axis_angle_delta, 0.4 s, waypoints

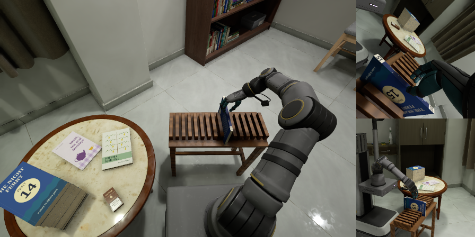R 508 -100 623, 1 11 -99, 3 99 11, 18, tips 13 24 105, 20 55 106, 6 55 105. Base. Camera 14 155 1230, 60 -3 -80, -5 -100 0

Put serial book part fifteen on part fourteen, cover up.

position: 0.0 0.0 -2.7; rotation: -0.58 -0.81 -0.08 0.1; gripper: 1.8; thumb: 0.0 0.0 0.0; index: 0.0 -0.1 0.0; middle: 0.0 -0.1 0.0
base: 0.0 0.0 0.0
